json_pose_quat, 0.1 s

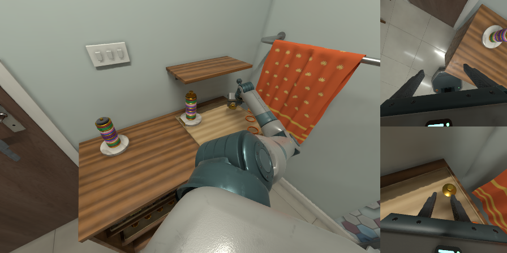R 147 -984 65, 23 -59 -77, -93 -36 -1, 46. L 601 -27 306, 0 0 -100, 0 -100 0, 128. Base. Head -66 41. Camera 86 -80 604, 30 -69 -66, -92 -40 0
{"right": {"position": [0.147, -0.984, 0.065], "rotation": [0.189, 0.774, -0.534, 0.281], "gripper": 0.046}, "left": {"position": [0.601, -0.027, 0.306], "rotation": [0.001, -1.000, 0.000, 0.001], "gripper": 0.128}, "base": [0.000, 0.000, 0.000], "head": [-1.160, 0.718]}

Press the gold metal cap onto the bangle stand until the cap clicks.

{"right": {"position": [0.144, -1.037, 0.062], "rotation": [0.211, 0.743, -0.575, 0.271]}, "left": {"position": [0.602, -0.027, 0.305]}}
